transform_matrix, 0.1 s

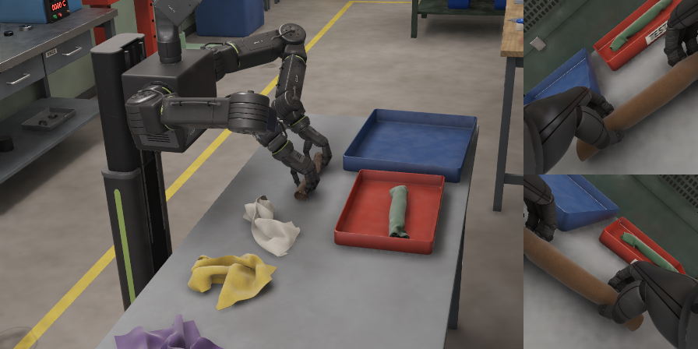R 427 13 839, 0 12 -99, 100 1 0, 22, tips 13 23 104, 18 57 106, 3 57 106, -11 49 102, -23 51 91. L 425 156 838, 0 -12 -99, -100 -2 0, 21, tips 13 -22 104, 18 -57 105, 4 -56 105, -10 -56 103, -23 -53 92. Base. Camera 920 -1788 1757, -30 86 -43, 95 30 -5
right matrix: -0.011 1.000 0.003 0.427 0.992 0.011 0.122 0.013 0.122 0.005 -0.992 0.839; gripper: 0.022; thumb: 0.013 0.023 0.104; index: 0.018 0.057 0.106; middle: 0.003 0.057 0.106; ring: -0.011 0.049 0.102; little: -0.023 0.051 0.091
left matrix: 0.020 -1.000 0.002 0.425 -0.992 -0.020 -0.122 0.156 0.122 0.001 -0.993 0.838; gripper: 0.021; thumb: 0.013 -0.022 0.104; index: 0.018 -0.057 0.105; middle: 0.004 -0.056 0.105; ring: -0.010 -0.056 0.103; little: -0.023 -0.053 0.092
base: 0.000 0.000 0.000

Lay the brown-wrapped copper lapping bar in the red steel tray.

right matrix: -0.012 1.000 0.003 0.428 0.992 0.012 0.123 0.012 0.123 0.005 -0.992 0.852; gripper: 0.007; thumb: 0.015 0.046 0.096; index: 0.017 0.042 0.101; middle: 0.004 0.048 0.103
left matrix: 0.020 -1.000 0.004 0.426 -0.992 -0.021 -0.121 0.154 0.121 -0.002 -0.993 0.852; gripper: 0.006; thumb: 0.015 -0.046 0.096; index: 0.018 -0.044 0.101; middle: 0.003 -0.050 0.103; ring: -0.010 -0.053 0.102; little: -0.023 -0.052 0.092
